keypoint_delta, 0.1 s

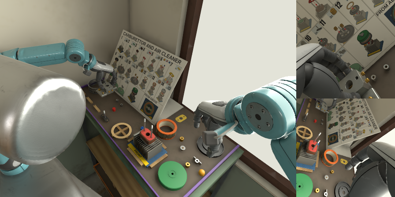R 147 355 283, 0 100 0, -16 0 99, 46, tips 15 7 124, 15 92 125, 7 44 75. L -170 516 702, 0 100 0, -77 0 -63, 32, tips 15 -23 124, 23 -70 125, 6 -70 125. Base. Camera 620, 2 64 77, 100 -4 0

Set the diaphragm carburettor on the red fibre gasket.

R500500500497501517503501483t500515500i500488500m500500500 L529473457510500509487501490t502473492i499514496m500513496 B500500500
